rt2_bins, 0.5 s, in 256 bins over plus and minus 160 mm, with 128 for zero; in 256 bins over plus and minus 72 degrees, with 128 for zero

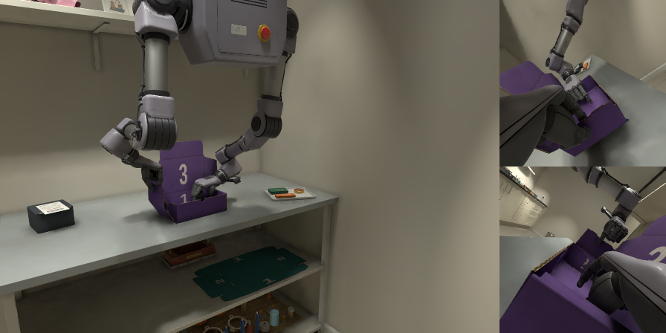R 277 -5 26, -2 44 -90, -5 90 44, 13, tips 15 27 124, 22 67 125, 5 43 74, -11 40 66, -27 37 59. L 269 174 126, 1 -12 -99, -7 99 -12, 0, tips 15 -41 124, 21 -53 125, 5 -45 63, -12 -43 56, -28 -40 51. Base. Camera -894 579 461, 79 -57 -21, -58 -81 0

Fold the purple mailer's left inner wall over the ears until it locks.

0 128 128 128 128 128 128 148 128 128 128 128 128 128 128 128 128 128 128 128 128 128 128 128 131 127 127 129 128 254 128 128 128 128 128 128 128 128 128 128 128 128 128 128 128 128 128 128
